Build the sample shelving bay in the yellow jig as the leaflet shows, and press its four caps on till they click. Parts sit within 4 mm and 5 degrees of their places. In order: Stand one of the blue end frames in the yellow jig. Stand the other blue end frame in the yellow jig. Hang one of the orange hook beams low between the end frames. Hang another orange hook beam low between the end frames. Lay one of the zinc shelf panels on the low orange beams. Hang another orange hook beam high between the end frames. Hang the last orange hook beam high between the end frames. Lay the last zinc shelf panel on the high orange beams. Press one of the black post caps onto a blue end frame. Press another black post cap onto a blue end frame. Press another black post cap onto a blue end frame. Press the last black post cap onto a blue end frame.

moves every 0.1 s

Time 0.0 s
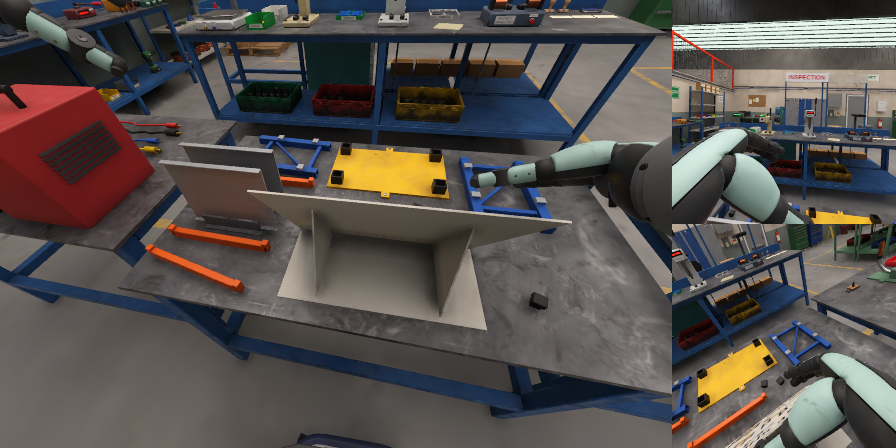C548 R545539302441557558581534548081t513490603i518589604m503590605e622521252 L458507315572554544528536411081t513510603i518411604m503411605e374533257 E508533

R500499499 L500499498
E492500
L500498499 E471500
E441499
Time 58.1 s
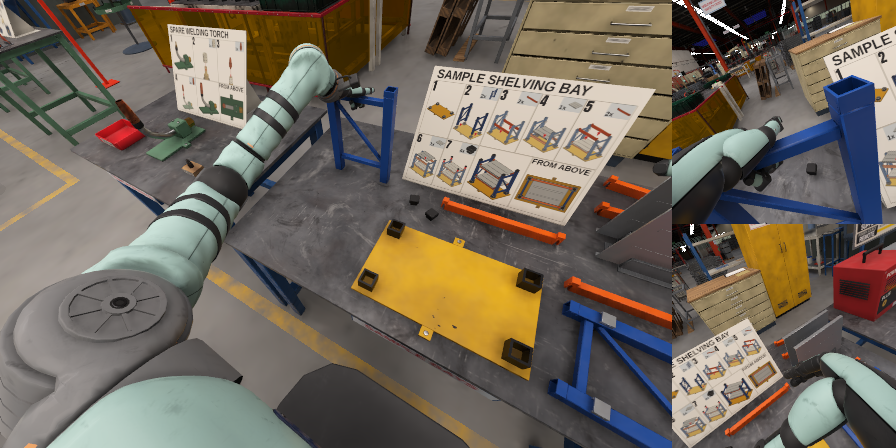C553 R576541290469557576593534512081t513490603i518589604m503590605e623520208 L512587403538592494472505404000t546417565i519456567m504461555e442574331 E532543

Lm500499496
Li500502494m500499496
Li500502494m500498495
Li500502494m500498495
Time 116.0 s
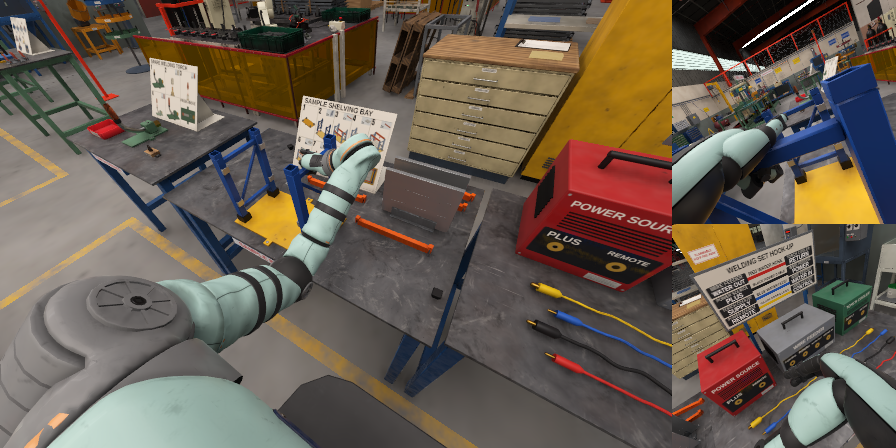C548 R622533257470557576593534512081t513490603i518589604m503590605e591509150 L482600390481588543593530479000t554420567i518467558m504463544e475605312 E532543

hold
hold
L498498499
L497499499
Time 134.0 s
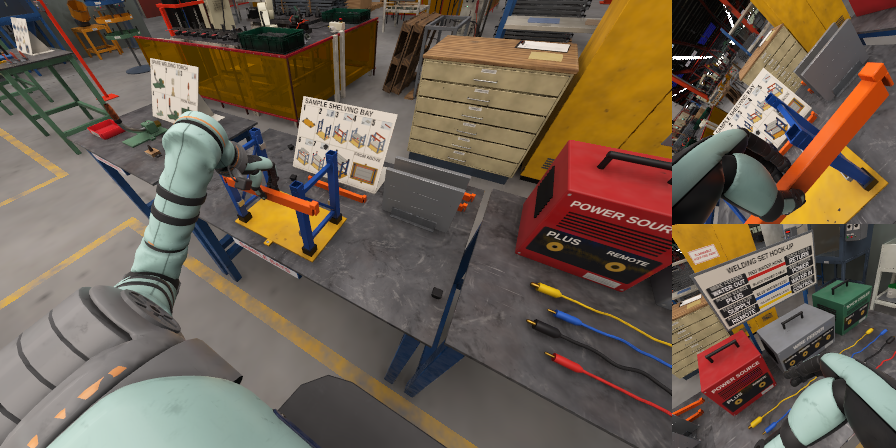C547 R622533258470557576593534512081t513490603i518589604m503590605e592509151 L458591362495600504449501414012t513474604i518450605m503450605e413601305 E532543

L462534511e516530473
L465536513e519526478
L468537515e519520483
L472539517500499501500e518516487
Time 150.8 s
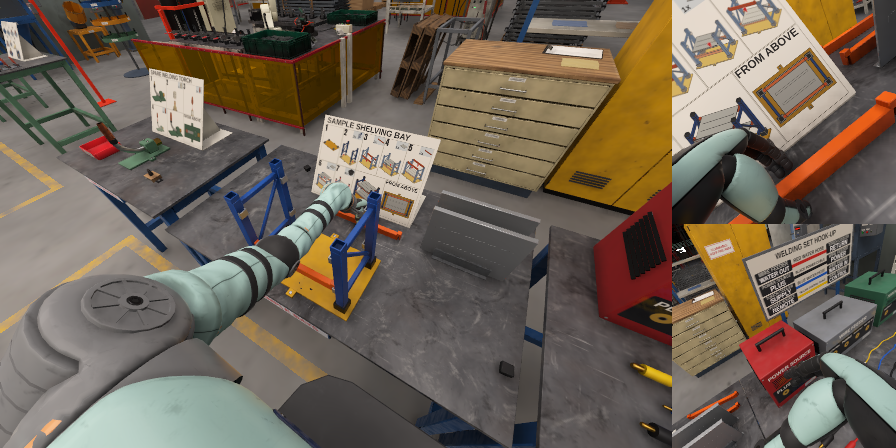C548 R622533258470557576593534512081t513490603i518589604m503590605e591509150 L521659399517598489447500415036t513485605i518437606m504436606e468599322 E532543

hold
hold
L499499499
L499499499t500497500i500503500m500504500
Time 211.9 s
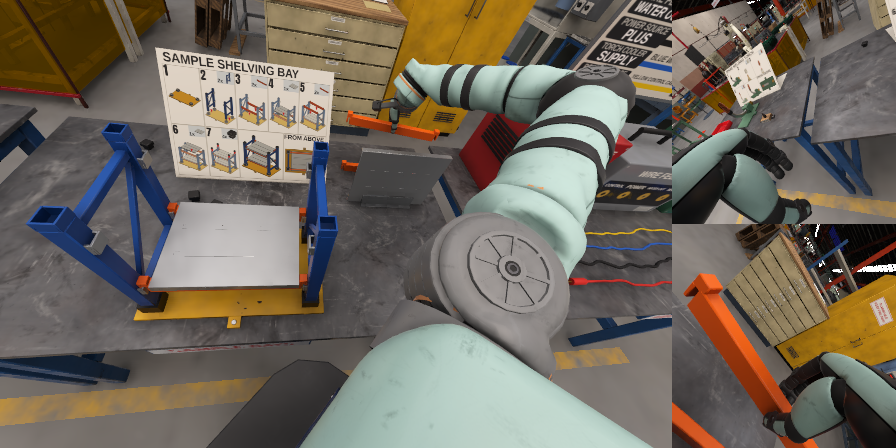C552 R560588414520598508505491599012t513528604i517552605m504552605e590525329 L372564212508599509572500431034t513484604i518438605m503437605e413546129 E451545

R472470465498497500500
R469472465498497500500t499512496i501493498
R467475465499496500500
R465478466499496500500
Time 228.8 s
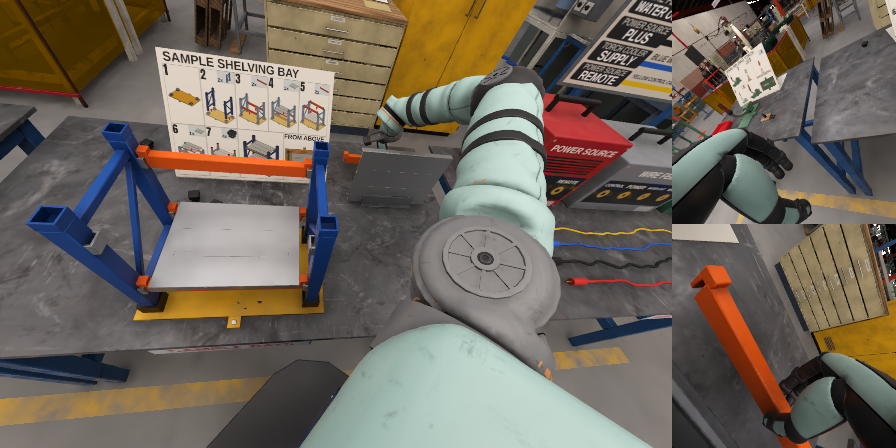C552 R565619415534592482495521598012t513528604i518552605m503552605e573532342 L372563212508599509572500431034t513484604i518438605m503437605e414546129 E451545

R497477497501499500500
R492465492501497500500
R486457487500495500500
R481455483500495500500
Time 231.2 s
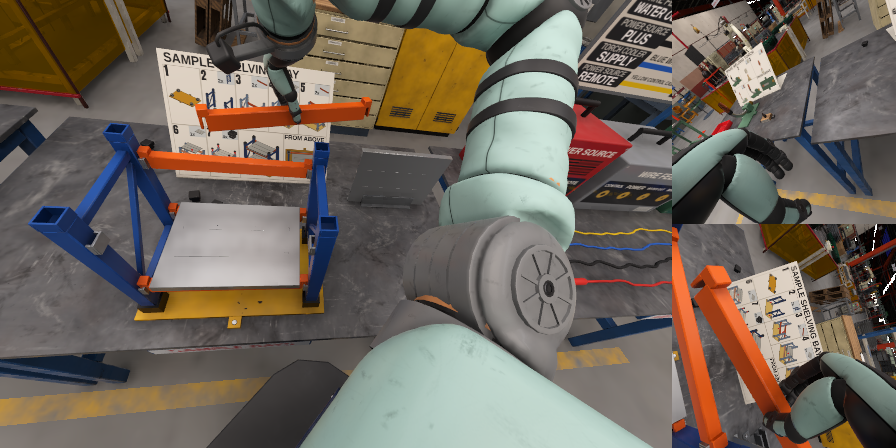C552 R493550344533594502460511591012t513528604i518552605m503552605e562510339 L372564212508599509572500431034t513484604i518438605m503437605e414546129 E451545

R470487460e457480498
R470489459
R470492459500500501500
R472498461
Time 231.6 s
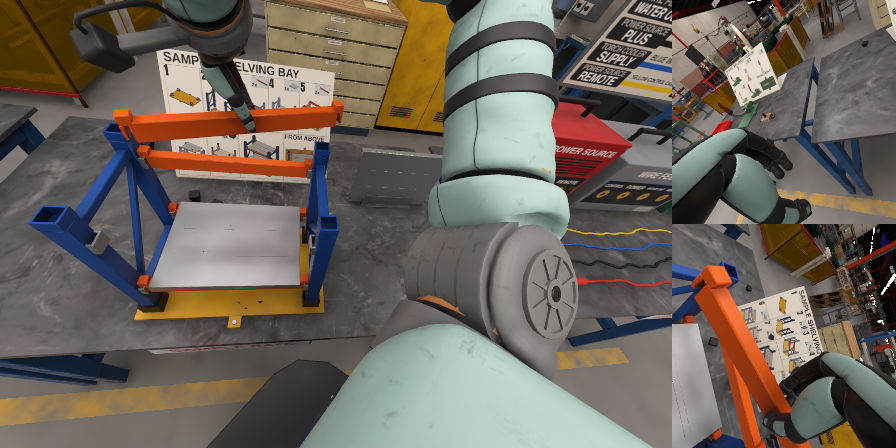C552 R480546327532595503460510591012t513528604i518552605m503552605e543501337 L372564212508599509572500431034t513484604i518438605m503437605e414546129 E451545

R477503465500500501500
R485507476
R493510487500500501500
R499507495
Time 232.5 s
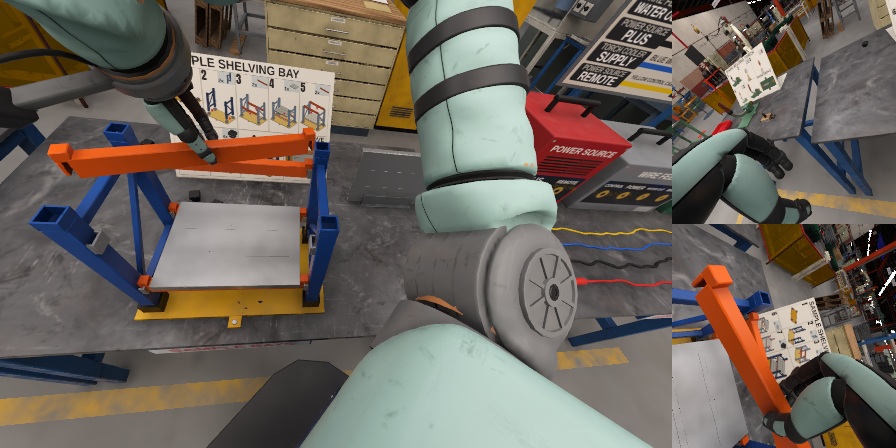C552 R472550316531595504460509591012t513528604i518552605m503552605e529500335 L372564212508599509572500431034t513484604i518438605m503437605e414546129 E451545

hold
R503498501
hold
Rt500511497m501495498
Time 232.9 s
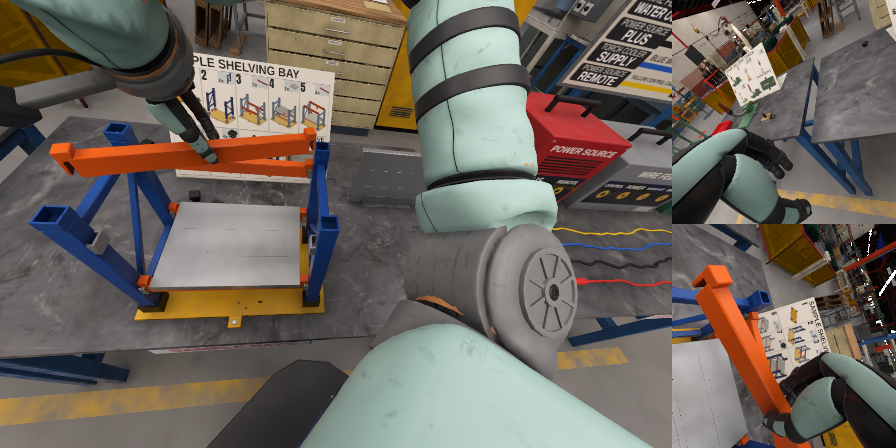C552 R472550316531595504460509591012t513528604i518552605m503552605e530500336 L372564212508599509572500431034t513484604i518438605m503437605e414546129 E451545

hold
hold
R501506500
R501516500501499500500
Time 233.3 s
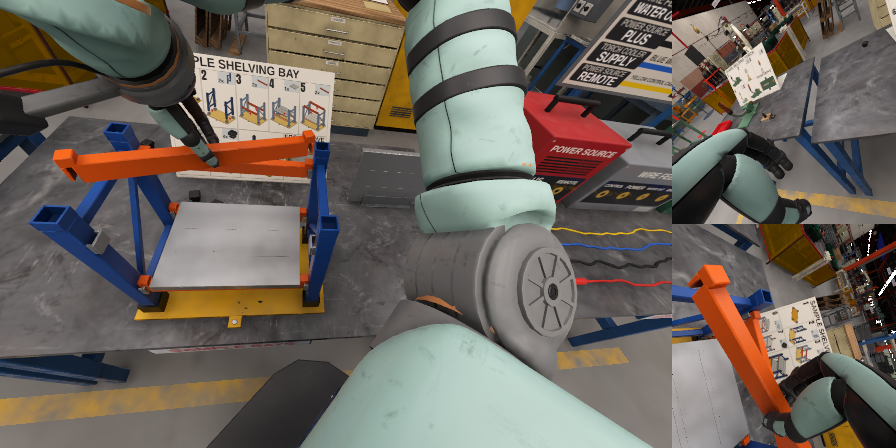C552 R472553316531595504460509591012t513527604i518552605m504552605e529501336 L372564212508599509572500431034t513484604i518438605m503437605e414546129 E451545

R502527500
R502532499500500499500
R503522492500504499500
R504507484500508500500
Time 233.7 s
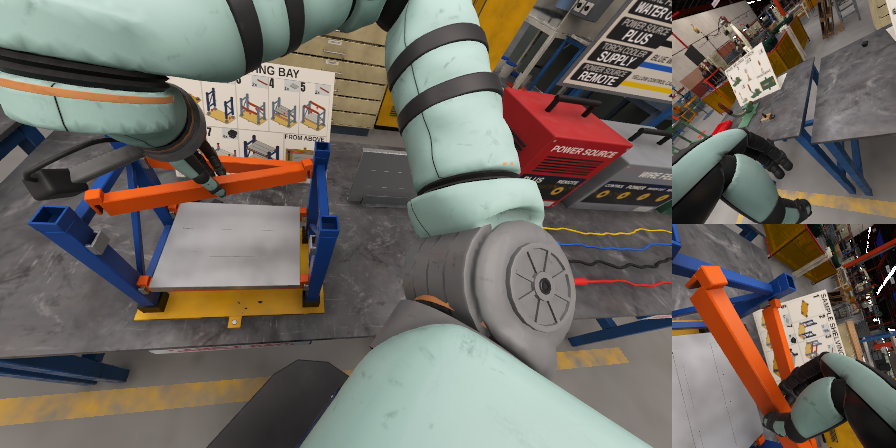C552 R473564313532595504463509593012t513527604i518552605m504552605e525506338 L372564212508599509572500431034t513484604i518438605m503437605e414546129 E451545

R505500480500510500500
R505498479500510500500
R504498481500508500500e485496492
R503499484500506500500e486497492
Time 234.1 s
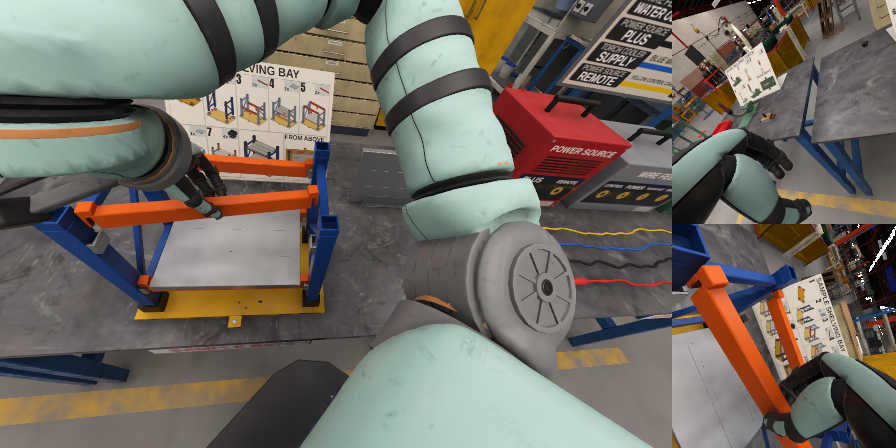C552 R474564306532595500475508596012t513527604i518552605m504552605e517505335 L372564212508599509572500431034t513484604i518438605m503437605e414546129 E451545

R502499487500504500500e488499494
R501498489e491500496
R499498492499501500500e493500497
R498499494499502500500
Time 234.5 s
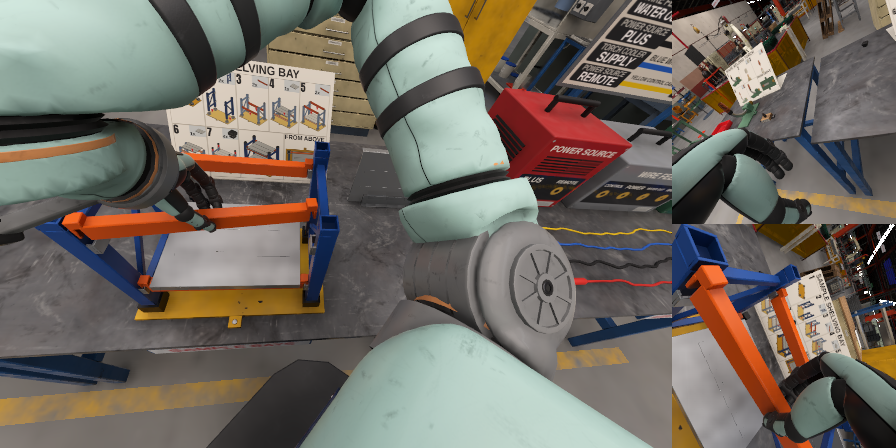C552 R473564300532595498479509597012t513527604i518552605m504552605e513505332 L372564212508599509572500431034t513484604i518438605m503437605e414547129 E451545

R500499494500504500500
R501499494500506500500
R502498495500505501500e496497495
R503499495500504501500e497496495
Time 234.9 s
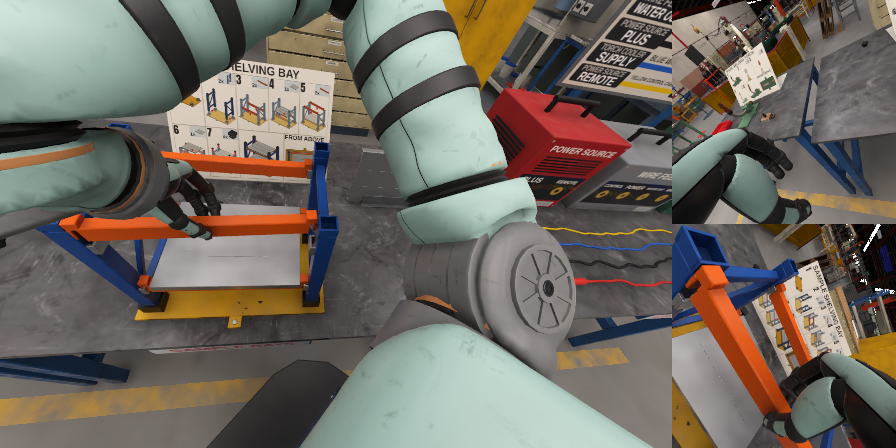C552 R473565298532595496486509599012t513527604i518552605m504552605e510504331 L372564212508599509572500431034t513484604i518438605m503437605e414546129 E451545

R503499496500503500500e497498497
R502499498e498500499
R502499500e500500500
hold
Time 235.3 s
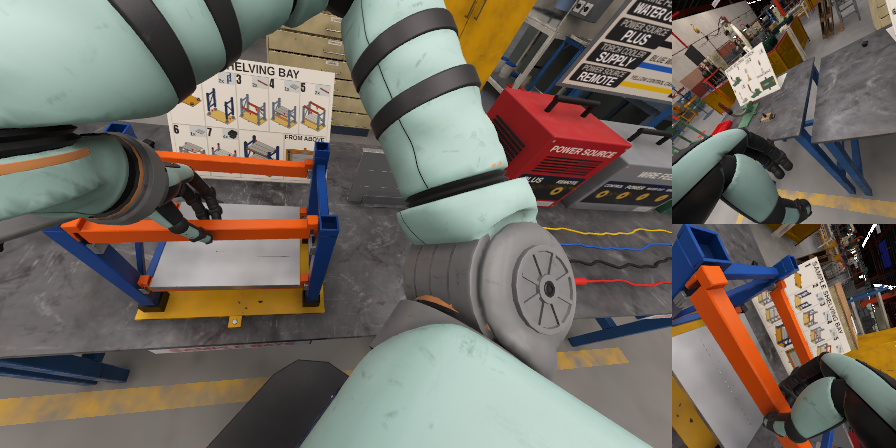C552 R474565297532595496488509599012t513527604i518552605m504552605e510503330 L372564212508599509572500431034t513484604i518438605m503437605e414546129 E451545

hold
Rt502512496i500493498
hold
R501500500499502499500
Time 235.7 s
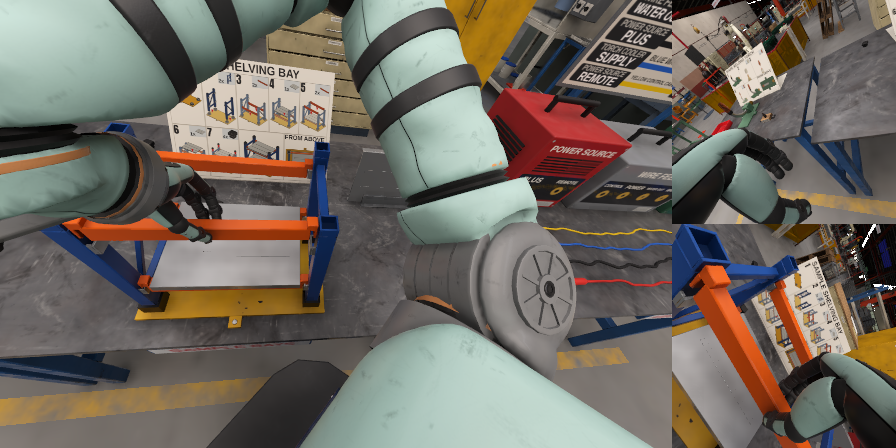C552 R474565297532595495489509599012t514528604i518552605m504552605e510503330 L372564212508599509572500431034t513484604i518438605m503437605e414546129 E451545

R501501500499503499500
R502501501499503499500
R502502501499503498500
R501504500
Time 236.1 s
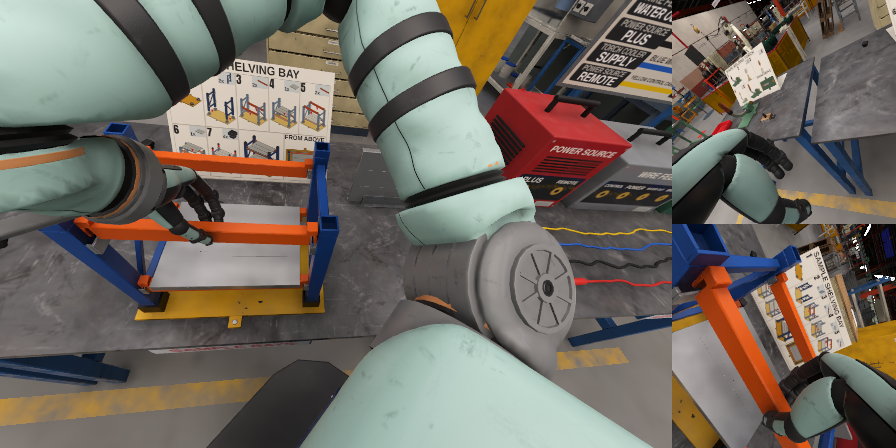C552 R474567297534594492493511599012t514528604i518552605m504552605e509505330 L372564212508599509572500431034t513484604i518438605m503437605e414546129 E451545

R501505500
R502504500
R502503500
R501501500
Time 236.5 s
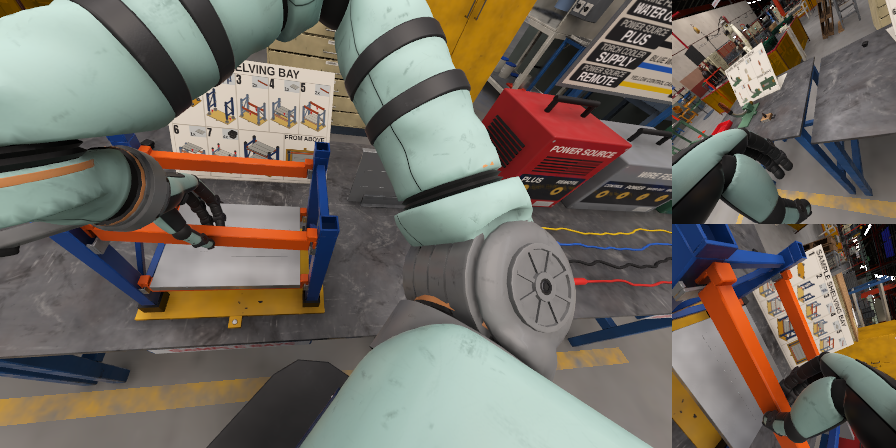C552 R474569297534594492493511599011t514528604i518552605m504552605e508506331 L372564212508599509572500431034t513484604i518438605m503437605e414546129 E451545

hold
hold
R502498500
R502495500501500500500
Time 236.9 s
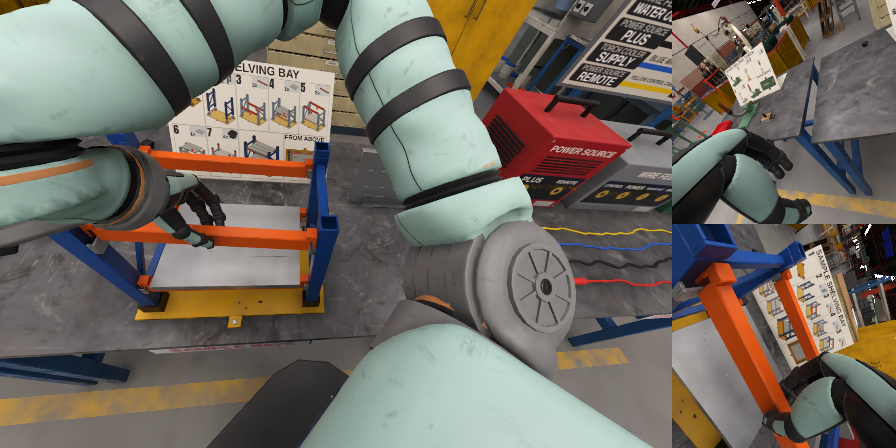C552 R474568297535594493493510599012t514528604i518552605m504552605e508506331 L372564212508599509572500431034t513484604i518438605m503437605e414546129 E451545

R502494500501498500500
R502494499500497500500
R502495499500497500500
R501496499500497500500
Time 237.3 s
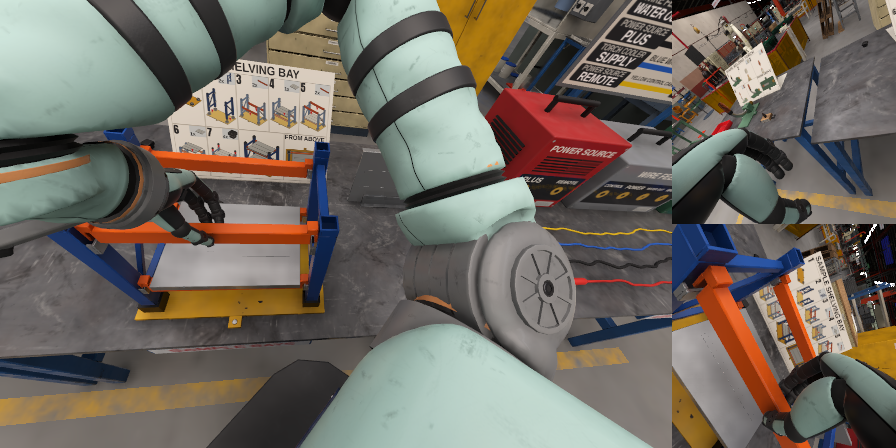C552 R474567297535594495489510599012t514528604i518552605m504552605e509504330 L372564212508599509572500431034t513484604i518438605m503437605e414546129 E451545

R501497500
hold
hold
hold
R502500500500500501500
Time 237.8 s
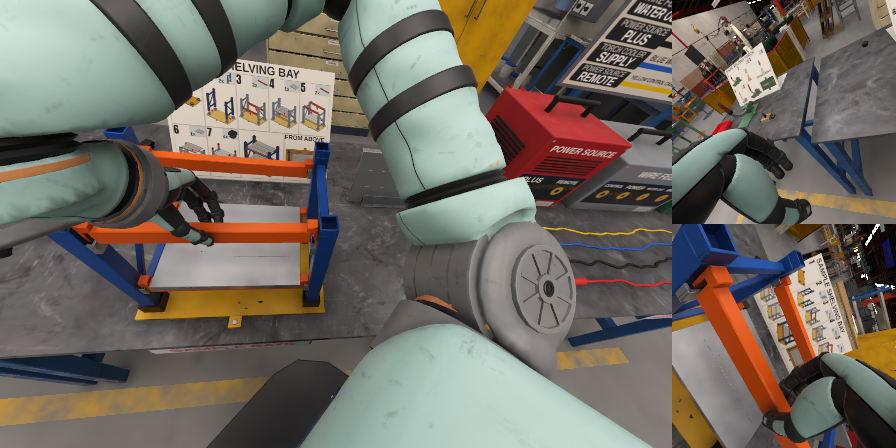C552 R474567297535594495488510599012t514528604i518552605m504552605e509504330 L372564212508599509572500431034t513484604i518438605m503437605e414546129 E451545

R501501500500500502500
R501502500
R501502500500500500500
R501502500500500499500
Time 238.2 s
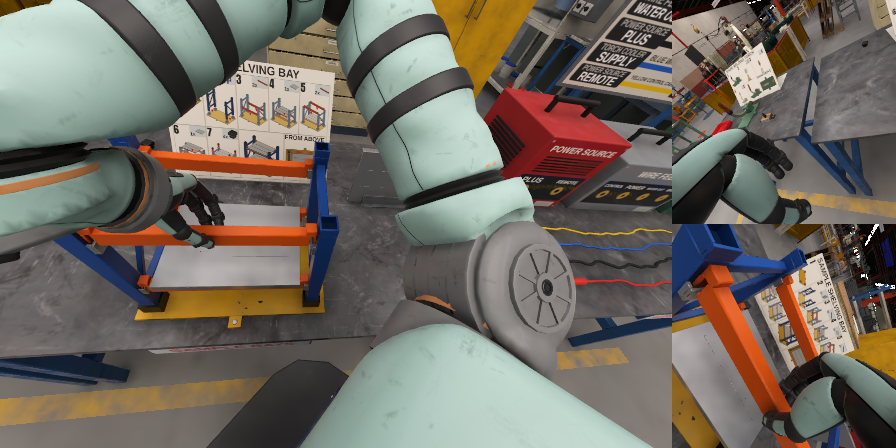C552 R474568297534594495488510599012t514528604i518552605m504552605e508505330 L372564212508599509572500431034t513484604i518438605m503437605e414546129 E451545

R501501500
R502500500
Rt500511497i499492498
hold
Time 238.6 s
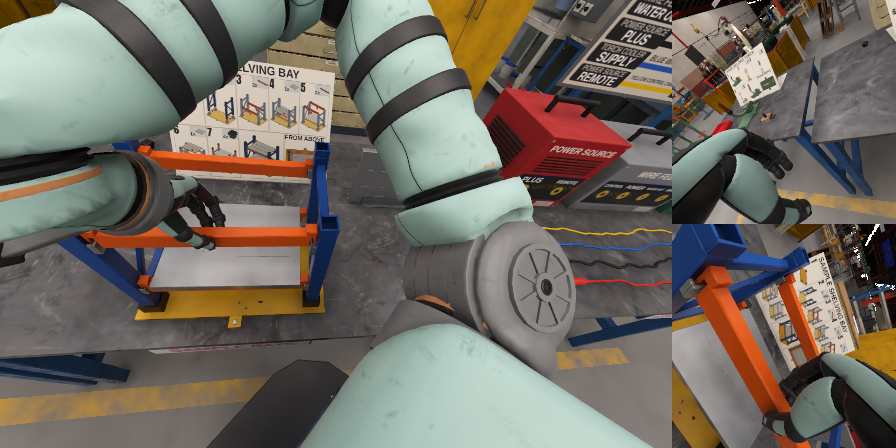C552 R474569297535594495488510599012t514528604i518552605m504552605e508506331 L372564212508599509572500431034t513484604i518438605m503437605e414546129 E451545

R501498500
hold
R502499500501500501500
R503500500501499502500
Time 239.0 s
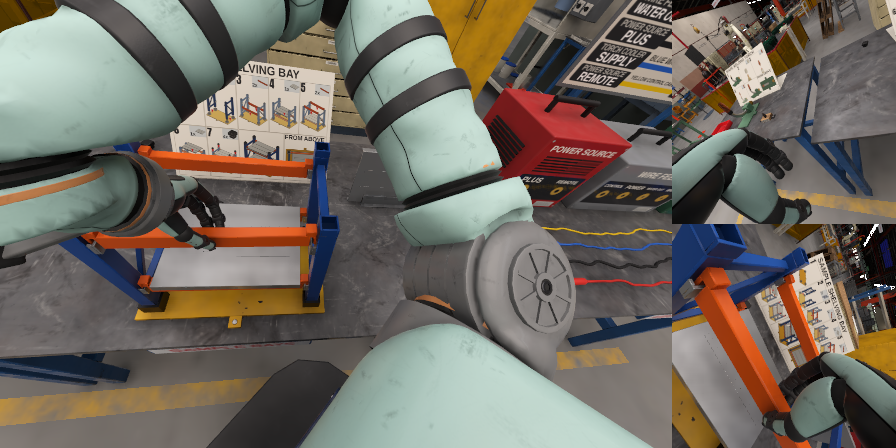C552 R474569297534594496488509599012t514528605i518552606m504551605e508506331 L372564212508599509572500431034t513484604i518438605m503437605e414546129 E451545

R503500500500499503500
R503499501499499503500
R503499501500500502500
hold
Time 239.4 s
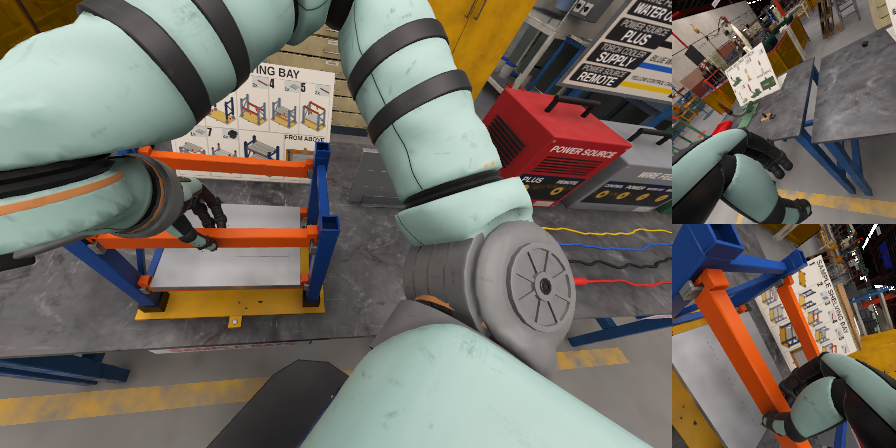C552 R474570297530595496487508599012t514527605i517552606m504551605e509506332 L372564212508599509572500431034t513484604i518438605m503437605e414546129 E451545

hold
R502499500499500501500
R503499500499501503500
R503498499500501503500
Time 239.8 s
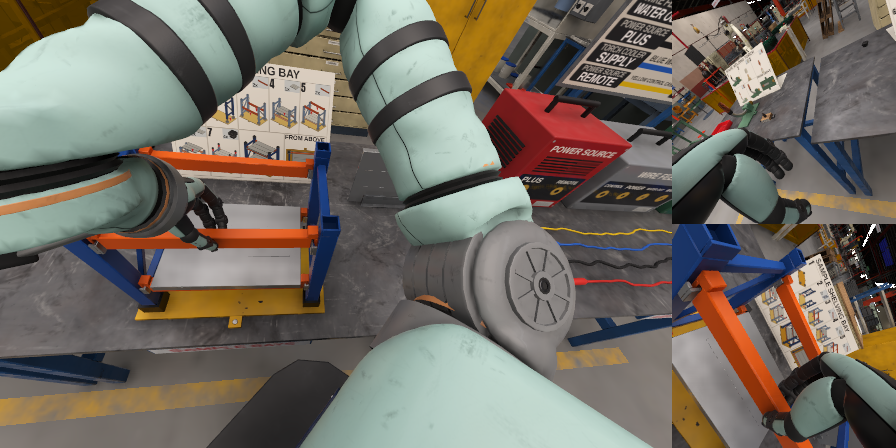C552 R474570297529596495488509599012t514527605i517552606m504551605e510507332 L372564212508599509572500431034t513484604i518438605m503437605e414546129 E451545

R503498499500500503500
R502498499
hold
hold
R502500500500501501500
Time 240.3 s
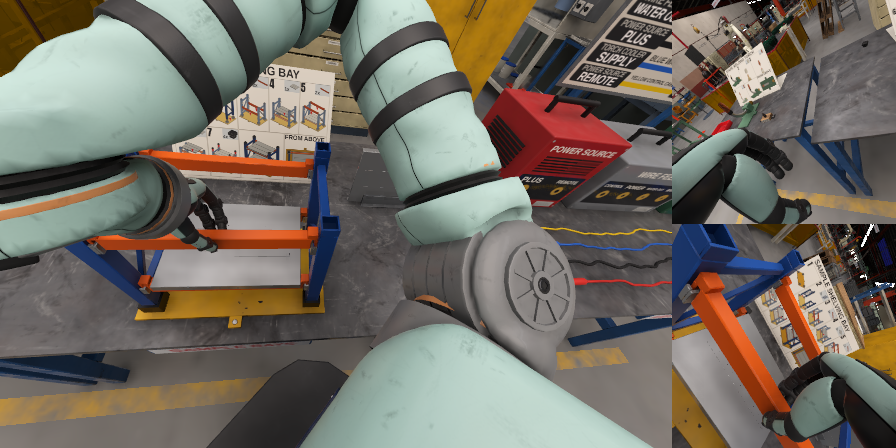C552 R474570297526596495487509599012t514527605i517552606m504551605e510507333 L372564212508599509572500431034t513484604i518438605m503437605e414546129 E451545

R502503500500501502500
R502505500500500503500
R502504500
R502501500499500501500t499511496i500492497
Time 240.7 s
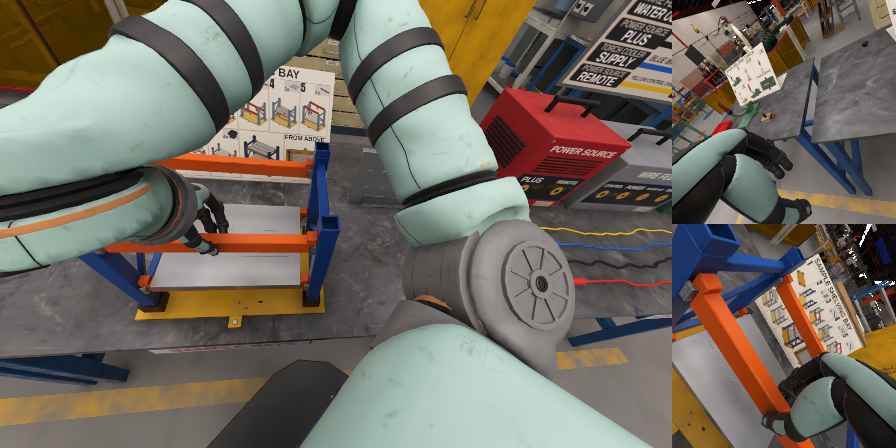C552 R474572297523597495488508599012t514527605i517552606m504551605e510509334 L372564212508599509572500431034t513484604i518438605m503437605e414546129 E451545

R502499500
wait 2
R502499500t499509497i500494498m500497499
Rt500503499i500498499m500499499
Rt500499500i500501500m500501500
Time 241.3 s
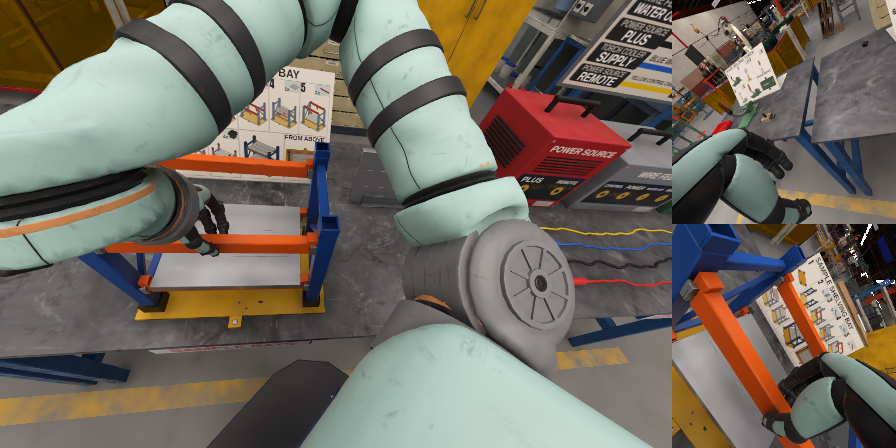C552 R474573297523597494488509599012t514527604i518552605m504552605e510510334 L372564212508599509572500431034t513484604i518438605m503437605e414546129 E451545

Rt500499500i500501500m500501500
Rt500498500i500502500m500502500
Rt500498500i500502500m500503500
Rt500494500i500505500m500506500
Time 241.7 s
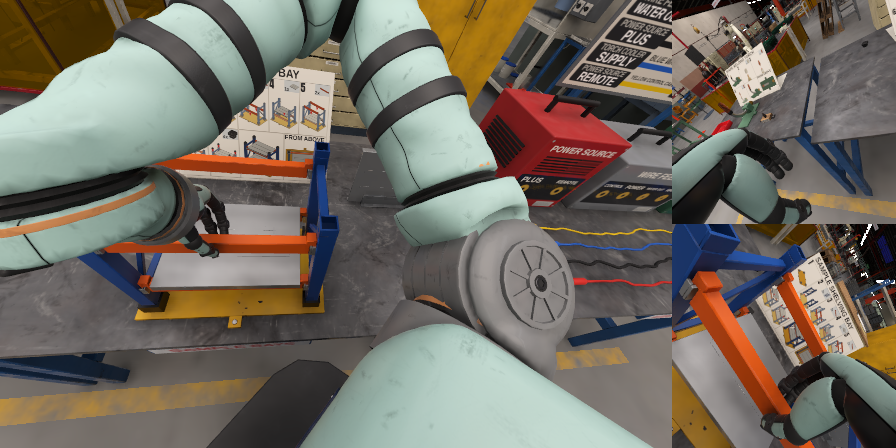C552 R474573297523597494488509599017t514525604i518554605m504554605e510510334 L372564212508599509572500431034t513484604i518438605m503437605e414546129 E451545

Rt499491500i500508500m500508500
Rm500507500
hold
Rm499502500
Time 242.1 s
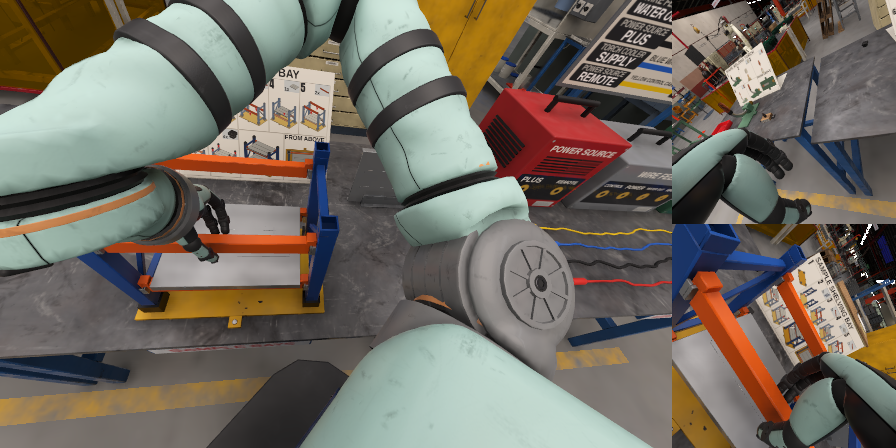C552 R474573297523597494488509599033t513516604i518562605m504562605e510510334 L372564212508599509572500431034t513484604i518438605m503437605e414546129 E451545

hold
R501498500
R501492500
R501485501
R500478501e507489497
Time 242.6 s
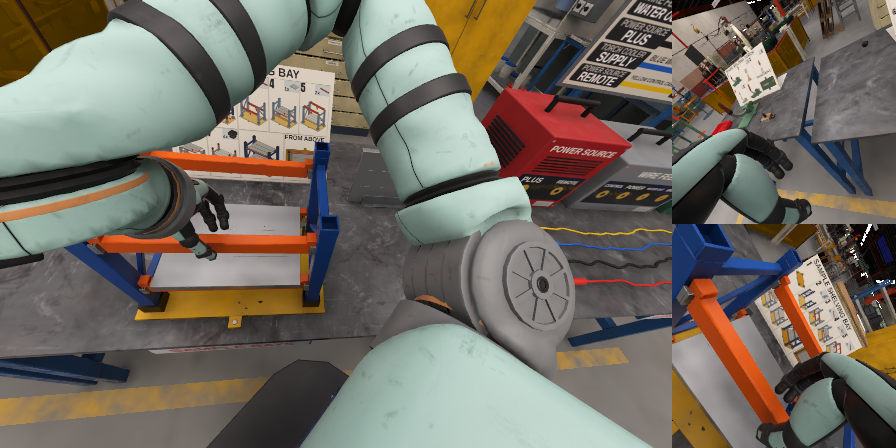C552 R474570297523597494488509599034t513516604i518562605m503563605e511507333 L372564212508599509572500431034t513484604i518438605m503437605e414546129 E451545

R499474501e508487496
R500477501e507488496
R501485500
R501492500
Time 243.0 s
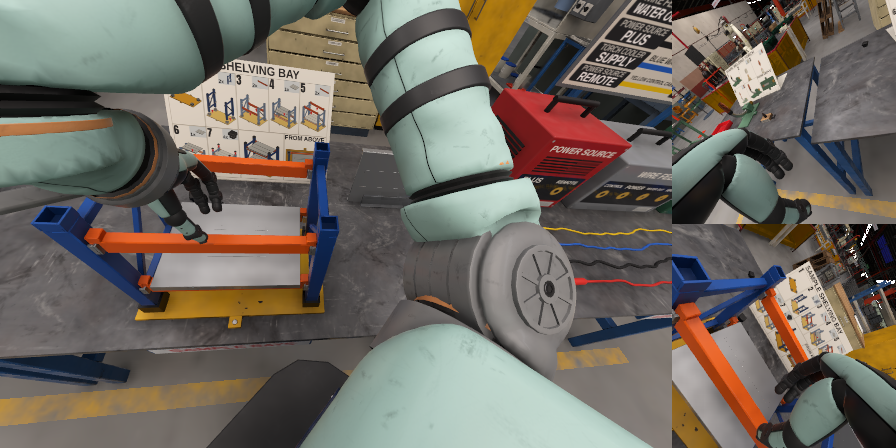C552 R473561298523597494488509599034t513516604i518562605m503563605e514503332 L372564212508599509572500431034t513484604i518438605m503437605e414546129 E451545

hold
hold
hold
R502497500e501495497 L502495500
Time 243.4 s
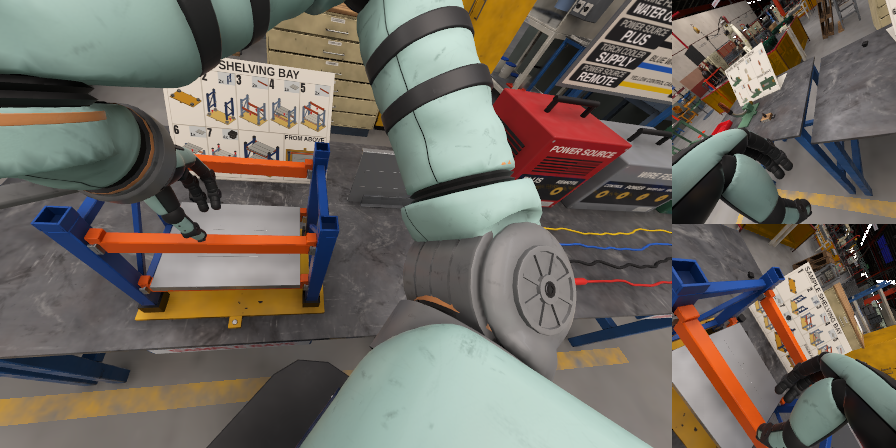C552 R473560298523597494488509599034t513516604i518562605m503563605e515502332 L372564212508599509572500431034t513484604i518438605m503437605e414546129 E451545

R502490499501500501500e506481492 L503488499500500501500e502485499
R503481499e509469488 L503480498e504473497
R504475498e511463486 L503474498e505465497
R503471499e511463486 L503471499e504462498
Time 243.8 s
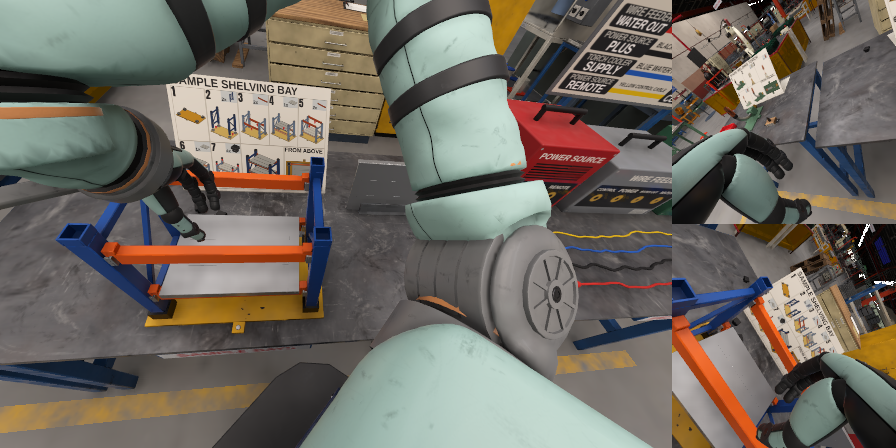C551 R470560300522597495487508599034t513516604i518562605m503563605e515498330 L369563214507599509572501431034t513484604i518438605m503437605e413545131 E451545

R501474500e509468488 L502474500e504464499
R500481501e505475491 L501480501e504468499
R500483501e504478493 L500483501e503472499
R501481501e505477493 L500481501e503471499
